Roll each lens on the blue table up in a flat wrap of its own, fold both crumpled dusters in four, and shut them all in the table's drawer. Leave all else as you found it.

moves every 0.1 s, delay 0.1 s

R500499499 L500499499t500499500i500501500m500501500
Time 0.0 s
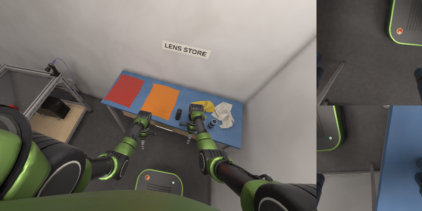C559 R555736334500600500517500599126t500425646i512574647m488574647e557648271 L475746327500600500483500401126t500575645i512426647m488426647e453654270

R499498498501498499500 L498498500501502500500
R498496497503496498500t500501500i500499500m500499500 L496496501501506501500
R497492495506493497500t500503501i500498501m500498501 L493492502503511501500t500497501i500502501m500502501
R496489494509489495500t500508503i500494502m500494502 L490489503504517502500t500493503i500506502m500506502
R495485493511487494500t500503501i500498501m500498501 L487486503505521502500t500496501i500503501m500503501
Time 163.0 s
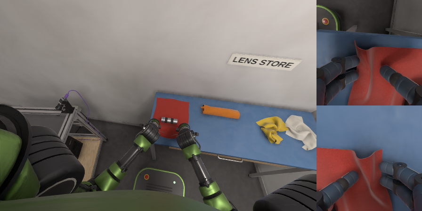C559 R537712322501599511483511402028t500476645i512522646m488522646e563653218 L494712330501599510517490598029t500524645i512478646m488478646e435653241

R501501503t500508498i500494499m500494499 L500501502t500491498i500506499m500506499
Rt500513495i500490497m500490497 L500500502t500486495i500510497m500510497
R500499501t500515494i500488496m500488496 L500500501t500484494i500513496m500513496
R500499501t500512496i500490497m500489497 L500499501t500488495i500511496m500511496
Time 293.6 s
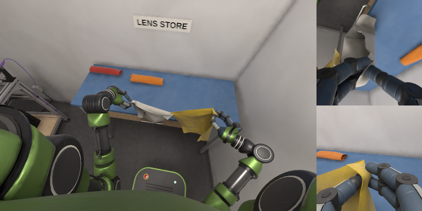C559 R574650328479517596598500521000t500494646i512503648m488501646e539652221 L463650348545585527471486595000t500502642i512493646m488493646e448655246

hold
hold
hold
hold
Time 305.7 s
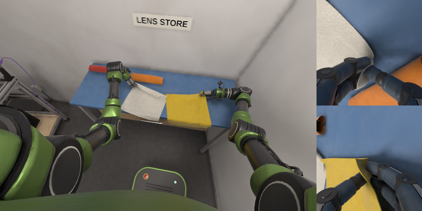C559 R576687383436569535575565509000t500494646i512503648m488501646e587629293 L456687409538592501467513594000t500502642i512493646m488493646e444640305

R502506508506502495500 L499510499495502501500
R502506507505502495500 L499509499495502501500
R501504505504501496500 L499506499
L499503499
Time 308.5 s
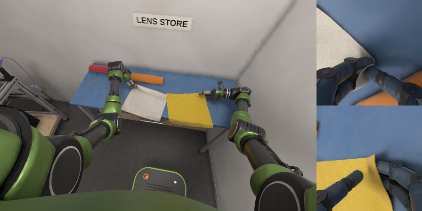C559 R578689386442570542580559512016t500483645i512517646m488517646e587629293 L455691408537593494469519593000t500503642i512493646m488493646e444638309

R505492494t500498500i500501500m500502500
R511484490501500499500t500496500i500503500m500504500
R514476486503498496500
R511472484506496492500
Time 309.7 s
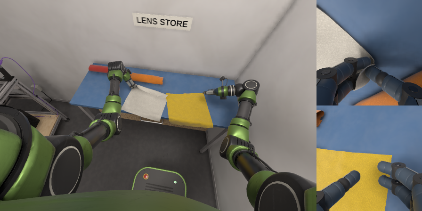C559 R579674380459576551590526534025t500478645i512520646m488520646e579641280 L455691408537593494469519593000t500503642i512493646m488493646e444638309

R486489495513491481500
R485492495512491481500
R484495494512491481500
R482497494511490480500t500499500i500501500
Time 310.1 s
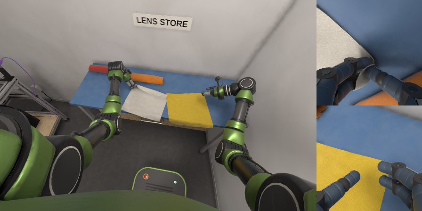C559 R575670379470576558590502544025t500478645i512520646m488521647e574644276 L455691408537593494469519593000t500503642i512493646m488493646e444638309

R476498492509490480500
R470498492507489479500m500501500
R461500491506488479500
R454500491505488479500
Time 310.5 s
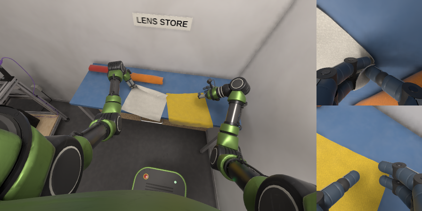C559 R568670377481575563581476553027t500477645i512521646m488521647e567648271 L455691409537593494469519593000t500503642i512493646m488493646e444638309

R447501491505488479500
R442501491505488479500t500499500i500501500
R438502491505488479500
R435502491505488479500m500501500
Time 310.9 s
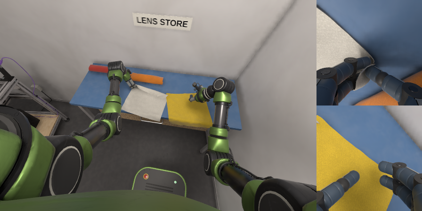C559 R554670375489575565568458560027t500477645i512521646m488522647e561649268 L455691409537593494469519593000t500503642i512493646m488493646e444638309

R433502492505488479500
R432502494506488479500
R433503496505488479500
R434504497505489480500
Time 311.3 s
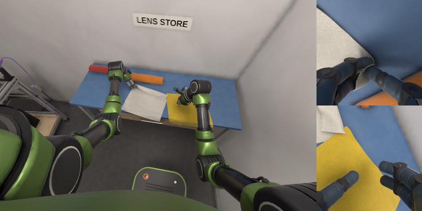C559 R532671373498573569546440565029t500476645i512522646m488523647e551650266 L455691409537593494469519593000t500502642i512493646m488493646e445638309

R434507499503490481500
R433511500501492483500
R434517502499494484500
R436519503498495486500
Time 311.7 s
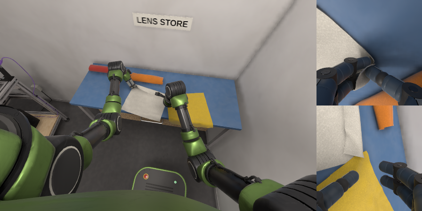C559 R514674373505571571527431567029t500476645i512522646m488523647e544649268 L455691409537593494469519593000t500502642i512493646m488493646e445638309

R447518503498496489500
R460514502499497492500
R476509500499498495500
hold
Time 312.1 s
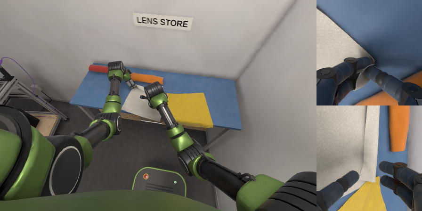C559 R497679374512571570515429569029t500476645i512522646m488523647e535644273 L456691409537593494469519593000t500502642i512493646m488493646e445638309

hold
hold
hold
hold
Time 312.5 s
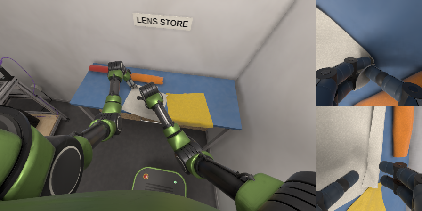C559 R493681374512571569512430570029t500476645i512522646m488523647e533643275 L455691409537593494469519593000t500502642i512493646m488493646e445638309

hold
R501499499
R502499499
hold
R502500499
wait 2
R502501501499501501500
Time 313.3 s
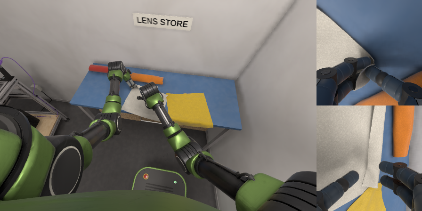C559 R494681374512571569512430570029t500476645i512522646m488523647e533643275 L455691409537593494469519593000t500502642i512493646m488493646e445638309

R503503504498502502500
R505505508496504504500t500503499i500497499m500497499
R507508511495506506500t500503500i500498500m500497500
R508510513494507507500t500504499i500497499m500496499
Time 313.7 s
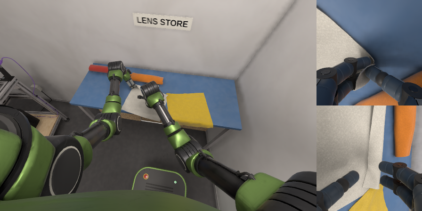C559 R494682376512573567516432571026t500478645i512521646m488522646e533643276 L455691409537593494469519593000t500502642i512493646m488493646e445638309

R508511514493508508500t500501501i500498501m500498501
R507511514493508508500t500502500i500498500m500498500
R507510514493507508500t500507498i500495499m500495499
R507511514494506507500t500501500i500499500m500499500
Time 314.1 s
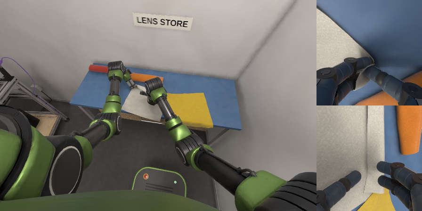C559 R496686380512579561527439574021t500480645i512519646m488519647e533640281 L455691409537593494469519593000t500502642i512493646m488493646e445638309

R507511514496505505500t500504499i500496499m500496499
R507510514t500499502i500499501m500499501
R506508515499502502500t500503499i500498499m500497499
R506505516t500499501i500500501m500500501
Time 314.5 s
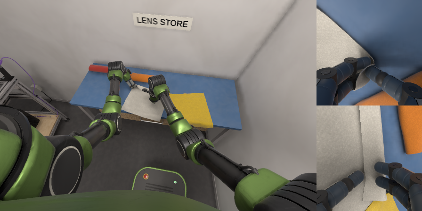C559 R498689385511582557534444575015t500484645i512516646m488516646e533637287 L455691408537593494469519593000t500502642i512493646m488493646e445638309

R507502517t500503499i500498499m500497499
R507500518t500499501i500500501m500500501
R507499518t500503499i500498499m500497499
R507499518t500498501i500502501m500501501
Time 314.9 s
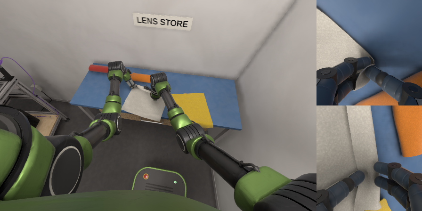C559 R500691391510582556535444575013t500485645i512515646m488514646e533633291 L455691408537593494469519593000t500502642i512493646m488493646e445638309

R508499518t500502500i500499500m500498500
R508498518t500498501i500501501m500502501
R508498518m500501500
R508498517
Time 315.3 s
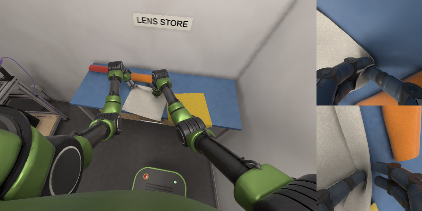C559 R502691396510582556535444575012t500485645i512515646m488514647e533629297 L455691408537593494469519593000t500502642i512493646m488493646e445638309

R507497517
R506497514
R505498511
hold
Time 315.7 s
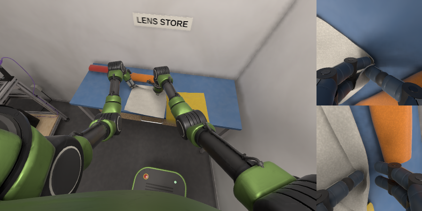C559 R504690402510582556535444575014t500484645i512516647m488515647e533623302 L455691408537593494469519593000t500502642i512493646m488493646e445638309

hold
hold
R501498499
hold
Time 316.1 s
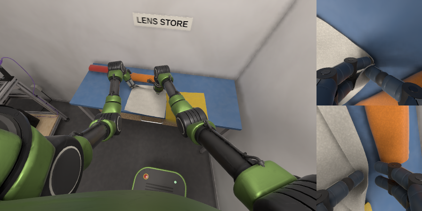C559 R505690403510582556535444575014t500484645i512516647m488515647e533621304 L455691408537593494469519593000t500502642i512493646m488493646e445638309

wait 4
R501499498
hold
hold
R501495497 L500499500502499500500t500494498i500508497m500509496
R500489495t500499500i500501500m500501500 L500499502505498501500t500503501i500501499m500501498
R500483491501499500500 L500499504509497502500t500512503i500493501m500493500
R500478487501499499500t500498500m500502500 L500499504512496503500t500510504i500495501m500496501
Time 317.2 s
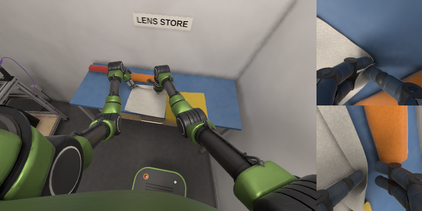C559 R505689403510582556535444575015t500483645i512516647m488515647e533622303 L455691409537593495469517593000t500503642i512493646m488493646e445638308

R504477482503498498500t500499500i500501500 L500498504515497503500t500515503i500490501m500490501
R509476479504498497500t500498500i500502500m500502500 L501497503516497504500t500506501i500495500m500495500
R517478474506497496500t500499500 L502497502517498504500t500506500i500493500m500494500
R524479471506497496500t500498500i500502500m500502500 L502497501517498505500t500502500i500497500m500497500
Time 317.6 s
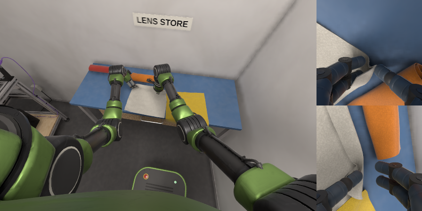C559 R505683399510581558533442575018t500482646i512517647m488517647e534628297 L455691411534594509465503594015t500517646i512485647m488485647e446642302

R530481468506496496500t500499500 L502497500517498505500t500505500i500495500m500495500
R535483466506496495500t500498500i500502500m500502500 L502497500517498505500t500503500i500497500m500497500
R538487465507496495500t500499500i500501500 L503497499517498505500t500505500i500495500m500495500
R539490464507497495500t500498500i500502500m500502500 L503497499517498505500t500503500i500497500m500497500
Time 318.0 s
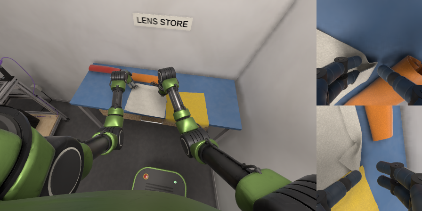C559 R513676390511576564527436572021t500480646i512519647m488519647e539638286 L455690412529592527463485592024t500521646i512480647m488480646e447646294

R540493462507497495500 L502496499516498505500t500504500i500496500m500496500
R541496460508497494500t500498500i500502500m500502500 L502497499516499505500i500497500m500497500
R542498459508497494500 L503497500515499505500t500503500i500497500m500497500
R543500458509497493500t500498500i500502500m500502500 L503498499514500505500i500497500m500497500
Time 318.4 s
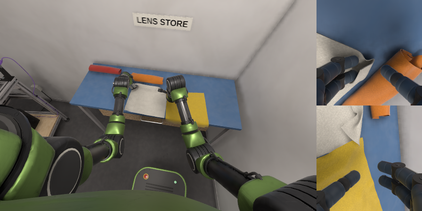C559 R525674379512571570521429568025t500478646i512521647m488521647e545647273 L456689413523587543463467587032t500525646i512476647m488476647e448649287

R544500458509497494500t500499500 L503497500514500505500t500502500i500497500
R544501458509497494500t500499500i500502500m500502500 L503497499513500504500t500502500i500497500m500498500
R545502458508497494500t500499500m500501500 L504497499513500504500i500497500m500498500
R544502458508497494500t500498500m500501500 L504497499512500504500t500502500i500497500m500498500
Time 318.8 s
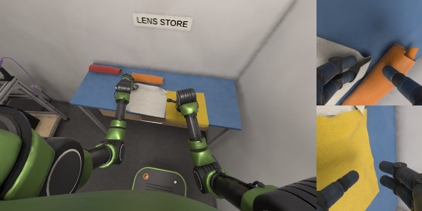C559 R538674367514563577514422561029t500476646i512523647m488523647e552653255 L456689413519581555465453581037t500528646i512474646m488473647e448651282

R545503458508497493500i500501500m500501500 L504497499512500504500i500497500
R545503458508497494500i500501500m500502500 L504497499511500504500t500502500i500496501m500498500
R545504459508497494500 L504498498511500504500
R544504460508498494500t500499500i500501500 L505498498511501504500i500496501
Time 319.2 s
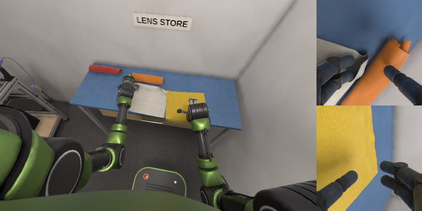C559 R552675354515555582507417555032t500475646i512524647m488524647e556655237 L457688414515574565467442574041t500530646i512471646m488471647e449652278

R537504466507498495500 L505498498509501503500i500497500
R528504473505499496500 L504499498507501502500i500497500
R517502483
R509502491
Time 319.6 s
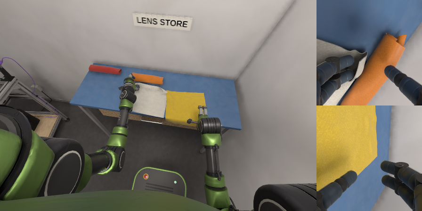C559 R564676344515548586501413549034t500474646i512525647m488525647e556654221 L458687414513568572470434568043t500531646i512470647m488470647e449653276

R504500496
hold
hold
hold
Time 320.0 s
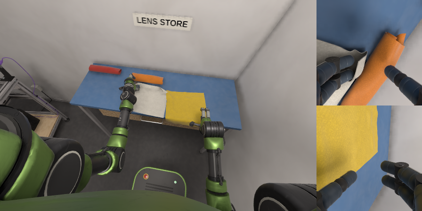C559 R566676342515547587500412548034t500474646i512525647m488525647e556653218 L459687414513567573470432567043t500531646i512470646m488470647e449653275

R490500499499499501500i500501500
R479500499499497501500t500499500i500502500m500502500
R463500499497494502500
R451500499496492503500t500498500i500502500m500502500 Li500496501
R443501500495491504500
